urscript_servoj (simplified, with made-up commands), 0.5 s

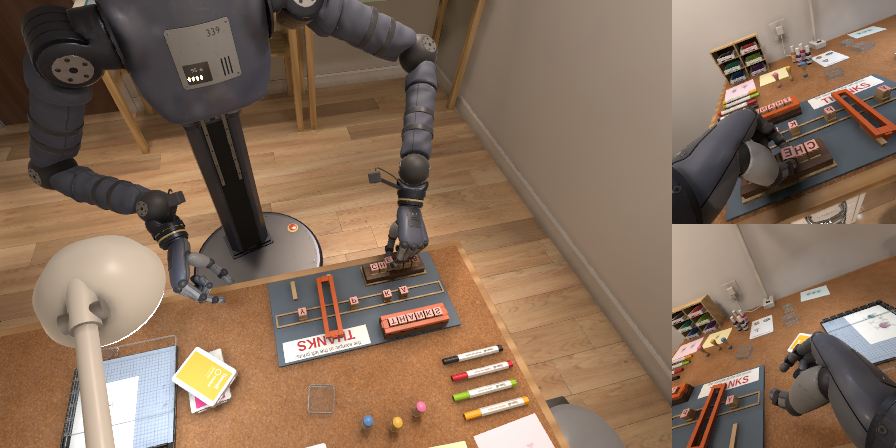R joints -18 31 -25 128 -22 -46 113, 439 -149 124, 54 61 -58, 75 -66 0, 15, tips 15 26 124, 15 67 125, 6 43 74, -10 40 66, -21 39 60. L joints 33 60 -66 98 58 -17 29, 519 224 58, 6 -40 -92, -95 26 -18, 4, tips 15 -33 124, 16 -61 125, 7 -45 63, -10 -42 56, -22 -41 51. Torso joints 733. Base. Camera 864 -123 811, -53 30 -79, 49 87 0
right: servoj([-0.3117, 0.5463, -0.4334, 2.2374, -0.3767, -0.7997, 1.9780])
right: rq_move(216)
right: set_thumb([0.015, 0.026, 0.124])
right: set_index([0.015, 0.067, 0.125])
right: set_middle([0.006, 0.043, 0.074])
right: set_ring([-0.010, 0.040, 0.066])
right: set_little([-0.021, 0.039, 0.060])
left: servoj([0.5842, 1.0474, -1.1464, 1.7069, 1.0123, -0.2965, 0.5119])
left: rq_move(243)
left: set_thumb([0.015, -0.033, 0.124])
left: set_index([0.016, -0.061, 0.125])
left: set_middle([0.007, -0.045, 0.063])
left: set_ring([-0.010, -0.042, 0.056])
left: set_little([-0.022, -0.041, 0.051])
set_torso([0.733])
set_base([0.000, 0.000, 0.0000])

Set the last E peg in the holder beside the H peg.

right: servoj([-0.3135, 0.5454, -0.4334, 2.2363, -0.3793, -0.7974, 1.9790])
right: rq_move(217)
right: set_index([0.015, 0.068, 0.125])
right: set_little([-0.021, 0.040, 0.059])
left: servoj([0.7542, 1.0272, -1.3321, 1.5728, 1.6173, -0.3115, 0.1077])
left: rq_move(255)
left: set_thumb([0.016, -0.047, 0.119])
left: set_index([0.018, -0.046, 0.120])
left: set_ring([-0.011, -0.042, 0.056])
left: set_little([-0.021, -0.041, 0.051])
set_base([0.000, 0.000, 0.0001])
